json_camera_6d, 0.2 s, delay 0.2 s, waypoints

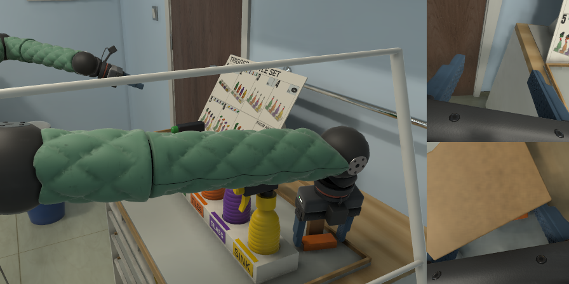R 212 189 769, -3 83 56, 99 -7 15, 81. L -282 -224 1473, 89 29 35, 24 36 -90, 78. Base. Camera 498, 0 -93 -38
{"right": {"position": [0.212, 0.189, 0.769], "rotation": [-0.167, -0.554, 0.816, 0.986, -0.070, 0.154], "gripper": 0.081}, "left": {"position": [-0.282, -0.224, 1.473], "rotation": [0.389, -0.886, -0.254, 0.235, 0.362, -0.902], "gripper": 0.078}, "base": [0.000, 0.000, 0.000]}

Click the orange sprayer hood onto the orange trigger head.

{"right": {"position": [0.210, 0.189, 0.769], "rotation": [-0.175, -0.555, 0.813, 0.984, -0.067, 0.166], "gripper": 0.041}, "left": {"position": [-0.282, -0.224, 1.474], "rotation": [0.389, -0.885, -0.254, 0.236, 0.363, -0.902], "gripper": 0.078}, "base": [0.000, 0.000, 0.000]}
